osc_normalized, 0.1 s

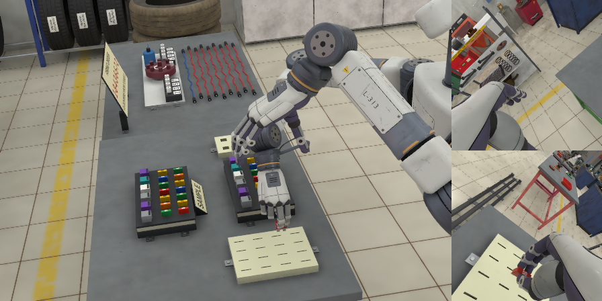R 465 -38 957, 0 0 -100, -12 99 0, 4, tips 15 36 124, 23 56 125, 7 55 125, -9 40 59, -21 39 54. L 501 305 1365, 0 0 -100, -100 0 0, 96, tips 15 12 123, 21 -106 124, 4 -106 125, -13 -107 122, -28 -104 102. Base. Camera 563 1287 1922, 2 -87 -49, -100 2 -8

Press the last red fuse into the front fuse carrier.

[-0.018, -0.161, 0.000, 0.004, 0.003, -0.007, 1.00, 0.000, 0.000, 0.000, 0.000, 0.000, 0.000, 0.000, 0.000, 0.000, 0.000, 0.000, 0.000, 0.000, 0.000, 0.000, 0.000, 0.000, 0.000, 0.000, 0.000, 0.000, -1.00, 0.000, 0.000, 0.000, 0.000, 0.000, 0.000, 0.000, 0.000, 0.000, 0.000, 0.000, 0.000, 0.000, 0.000, 0.000, 0.000, 0.000, 0.000]
